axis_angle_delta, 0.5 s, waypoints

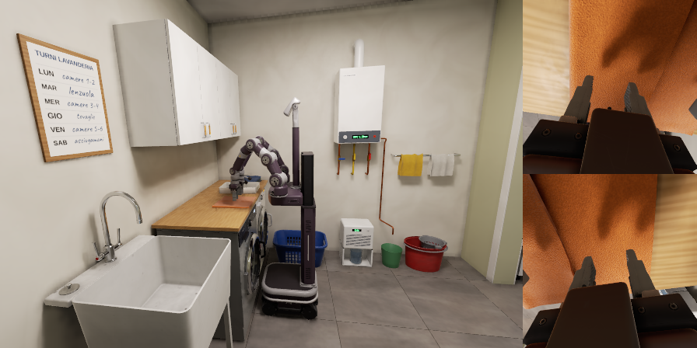R 417 -115 938, 2 1 -100, 1 -100 0, 46. L 420 49 938, 3 1 -100, 0 -100 -1, 47. Base. Camera -86 1781 1484, 16 -97 -19, -99 -16 -3

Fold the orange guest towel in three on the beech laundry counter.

right position: 0.0 0.4 0.1; rotation: -1.00 -0.07 0.00 0.1
left position: 0.0 0.4 0.0; rotation: -0.99 -0.08 -0.12 0.1
base: -0.1 -3.4 -0.4
